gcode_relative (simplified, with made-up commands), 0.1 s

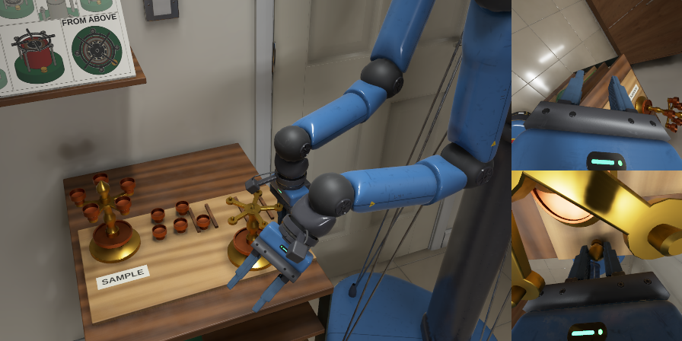R 386 140 46, 0 0 -100, 53 -85 0, 27. L 452 447 158, 60 37 -71, 79 -42 45, 47. Base. Camera 391 1034 845, 6 -81 -59, -100 -8 0

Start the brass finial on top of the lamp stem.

T1 G91 G1 X-0.5 Y-1.0 Z7.6 A0.6 B-0.5 C0.0 S0.0
